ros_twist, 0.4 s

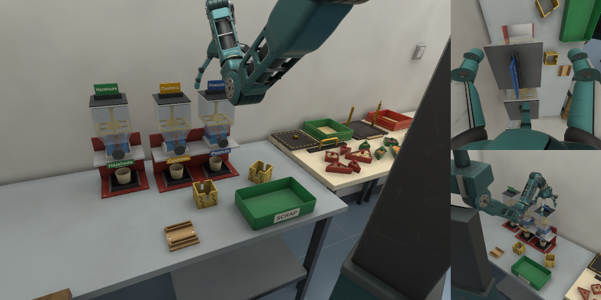R 531 -222 385, -1 2 -100, -56 83 2, 148, tips 0 -84 152, 73 42 153, -72 42 153. Base. Camera -94 402 611, 60 -64 -49, -71 -70 4

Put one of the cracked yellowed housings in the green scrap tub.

twist: {linear: {x: -0.202, y: 0.003, z: -0.075}, angular: {x: -0.02, y: 0.00, z: -0.65}}
gripper: {position: 0.122}
thumb: {thumb_x: 0.000, thumb_y: 0.033, thumb_z: 0.001}
index: {index_x: -0.032, index_y: -0.018, index_z: 0.000}
middle: {middle_x: 0.032, middle_y: -0.018, middle_z: 0.000}
cmd_vel: {linear: {x: 0.000, y: 0.000}, angular: {z: 0.000}}
